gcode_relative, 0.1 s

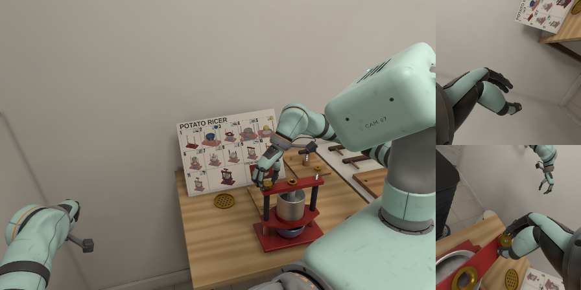R 403 -65 229, -2 1 -100, 8 100 1, 24, tips 10 19 104, 18 56 106, 3 55 105. L 521 442 271, 40 17 -90, -84 47 -28, 34, tips 12 -16 104, 18 -63 105, 4 -63 105. Base. Camera -83 376 745, 75 -44 -50, -54 -84 -7

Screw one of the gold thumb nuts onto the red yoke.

T1 G91 G1 X0.3 Y-0.1 Z0.4 A0.0 B0.1 C-2.2 S26.9
T1 M100 (thumb) 0.2 -1.9 0.2
T1 M100 (index) 0.2 1.9 0.3
